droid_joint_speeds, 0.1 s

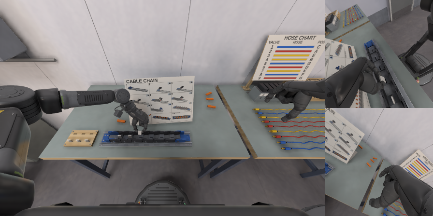R joints 145 100 -113 128 -96 87 -150, 328 -404 336, 0 0 -100, 100 0 0, 50, tips 15 3 124, 15 91 125, 7 44 74, -10 40 66, -22 39 59. L joints 88 39 -111 94 119 -56 -45, 384 124 86, -26 17 -95, 2 98 17, 7, tips 15 -30 124, 16 -60 125, 7 -45 63, -10 -43 56, -22 -42 51. Torso joints 394. Base. Head 0 48. Camera 70 -2 624, 67 0 -74, 0 -100 0

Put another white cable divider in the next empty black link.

[0.00, 0.00, 0.00, 0.00, 0.00, 0.00, 0.00, 0.48, 0.000, 0.000, 0.000, 0.000, 0.000, 0.000, 0.000, 0.000, 0.000, 0.000, 0.000, 0.000, 0.000, 0.000, 0.000, -0.15, -0.05, 0.00, -0.11, -0.05, 0.07, -0.08, 1.00, 0.000, 0.000, 0.000, 0.000, 0.000, 0.000, 0.000, 0.000, 0.000, 0.000, 0.000, 0.000, 0.000, 0.000, 0.000, 0.000, 0.000, 0.000, 0.00, 0.00, 0.00]
